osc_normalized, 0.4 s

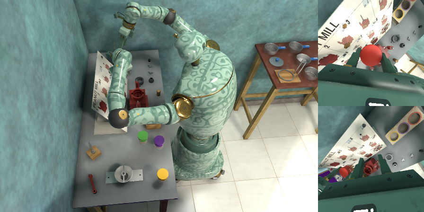R 554 -2 335, 26 26 -93, 10 -96 -25, 40. L 479 173 270, 30 -17 -94, -49 -87 1, 56. Base. Camera -83 908 1259, 24 -54 -81, -91 -42 1

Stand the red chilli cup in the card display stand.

[0.000, 0.000, 0.000, 0.000, 0.000, 0.000, 0.27, 0.000, 0.000, 0.000, 0.000, 0.000, 0.000, 0.03, 0.002, -0.004, -0.391]
